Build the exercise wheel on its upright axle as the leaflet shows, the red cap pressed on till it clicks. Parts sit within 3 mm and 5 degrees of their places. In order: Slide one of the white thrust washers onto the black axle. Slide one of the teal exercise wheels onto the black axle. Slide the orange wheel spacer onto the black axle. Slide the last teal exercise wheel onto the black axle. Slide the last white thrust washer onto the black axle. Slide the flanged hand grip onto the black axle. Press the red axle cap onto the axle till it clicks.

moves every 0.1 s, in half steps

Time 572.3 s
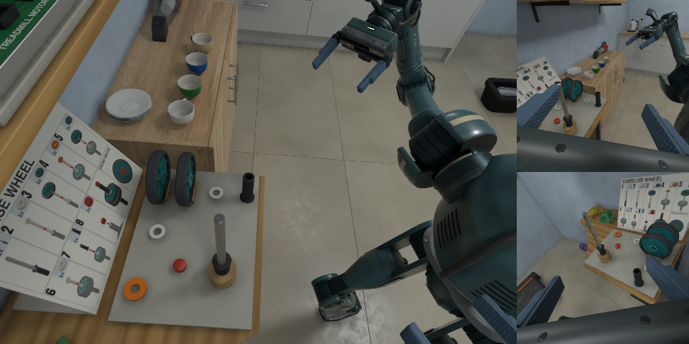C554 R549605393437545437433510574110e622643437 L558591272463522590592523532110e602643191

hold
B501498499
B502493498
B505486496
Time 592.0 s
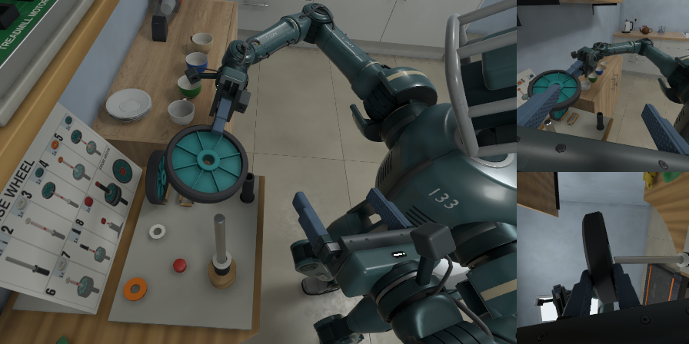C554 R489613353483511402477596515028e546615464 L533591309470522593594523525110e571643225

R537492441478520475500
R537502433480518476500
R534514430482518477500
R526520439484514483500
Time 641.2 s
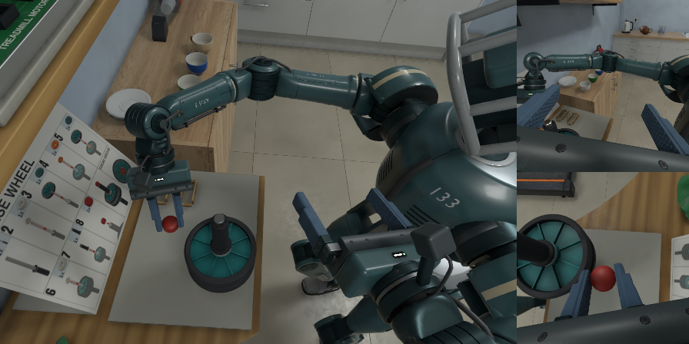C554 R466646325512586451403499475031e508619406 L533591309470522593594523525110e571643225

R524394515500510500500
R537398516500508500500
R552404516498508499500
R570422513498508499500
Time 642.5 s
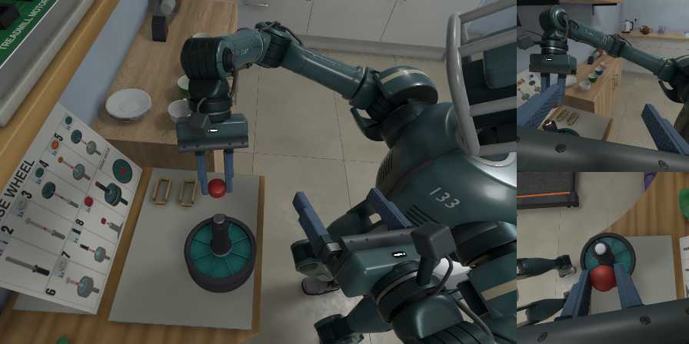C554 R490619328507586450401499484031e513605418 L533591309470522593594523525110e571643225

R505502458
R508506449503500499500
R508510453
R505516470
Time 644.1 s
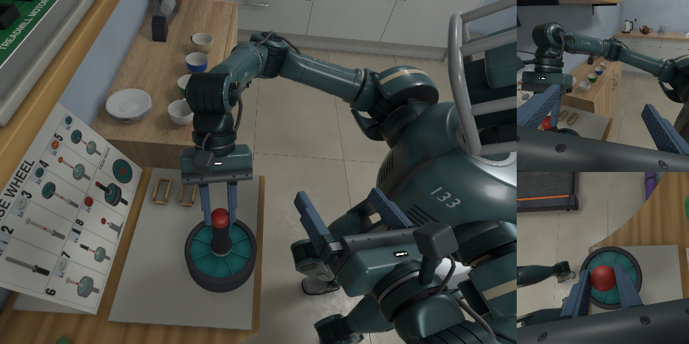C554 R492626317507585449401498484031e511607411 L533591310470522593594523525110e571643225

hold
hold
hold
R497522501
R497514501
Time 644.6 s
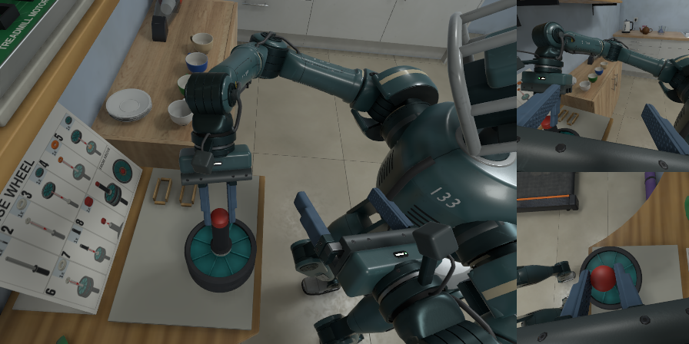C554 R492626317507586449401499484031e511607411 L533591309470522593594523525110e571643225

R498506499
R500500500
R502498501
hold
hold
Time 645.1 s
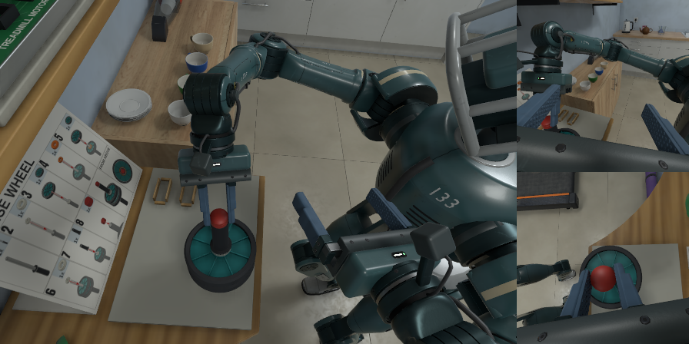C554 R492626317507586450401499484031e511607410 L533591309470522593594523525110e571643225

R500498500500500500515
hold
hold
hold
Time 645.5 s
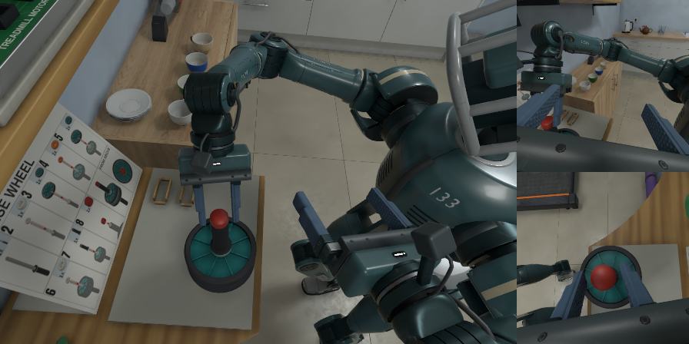C554 R492626317507586450401499484046e511607410 L533591309470522593594523525110e571643225

R500492504503500499524
R498476511
R496462528500500500500
R493456552
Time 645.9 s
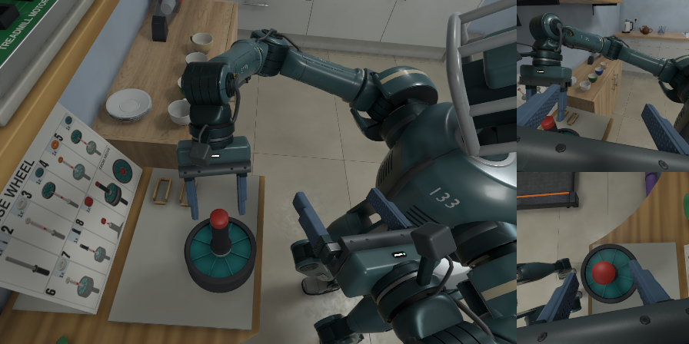C554 R491621320507587451401500484070e511604411 L533591309470522593594523525110e571643225

R488462573
R486476583
R486490588
R487502589
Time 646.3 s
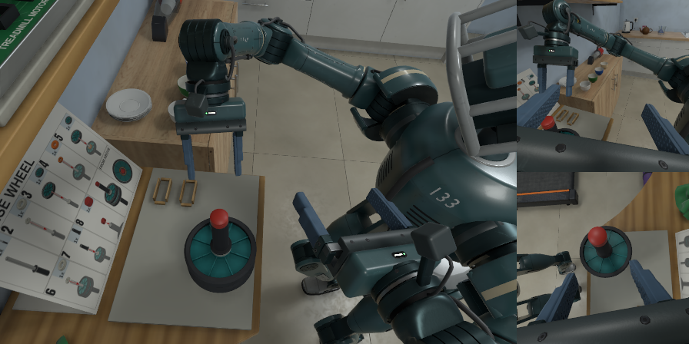C554 R489616337507587450401499484070e514604422 L533591309470522593594523525110e571643225

R490506574
R492508554
R494506532
R499504513
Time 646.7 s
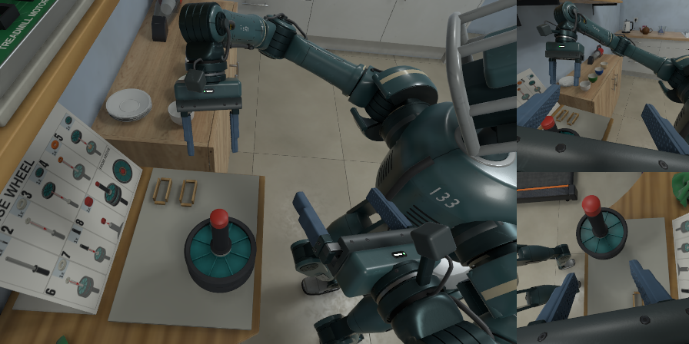C554 R487617349507587450401499484070e517607431 L533591309470522593594523525110e571643225

hold
hold
hold
hold
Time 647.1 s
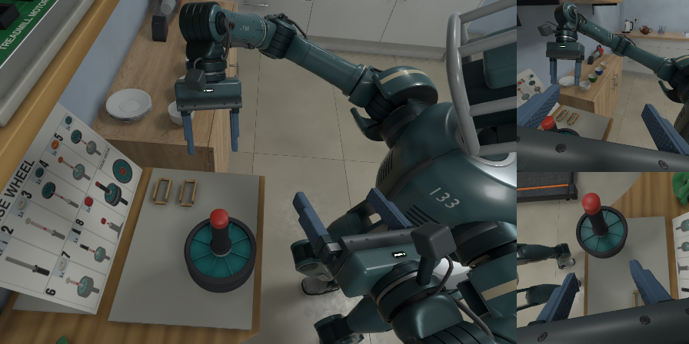C554 R487617349507587451401499484070e517607431 L533591309470522593594523525110e571643225

hold
hold
hold
hold
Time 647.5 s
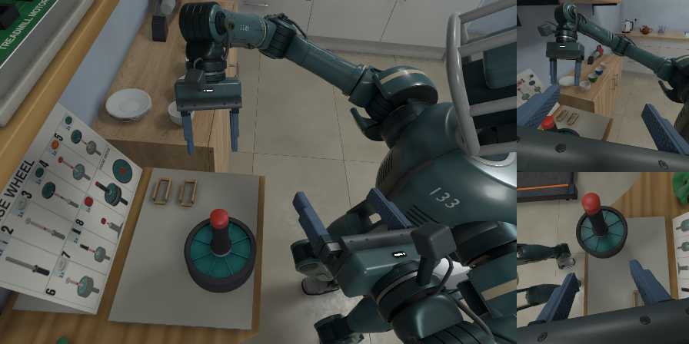C554 R487617349507587451401499484070e517607431 L533591309470522593594523525110e571643225

done
